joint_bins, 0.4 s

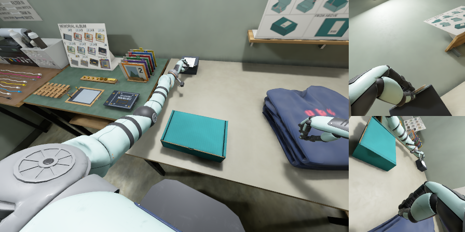R joints 46 85 -28 128 102 -68 17, 453 -236 954, 14 -10 -99, 58 82 0, 0, tips 12 32 104, 18 39 105, 3 41 105. L joints 61 14 28 33 121 -30 -99, 805 274 883, 82 -29 -49, -53 -9 -84, 0, tips 13 -33 104, 18 -43 106, 4 -47 105. Torso joints 197. Base. Head 25 45. Camera 161 34 1306, 50 30 -81, 41 -91 -8

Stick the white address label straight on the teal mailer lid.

128 128 128 128 128 128 128 0 128 128 128 128 128 128 128 128 128 111 135 91 179 99 157 182 0 128 128 128 128 129 128 128 128 128 128 128 128 128 128 128
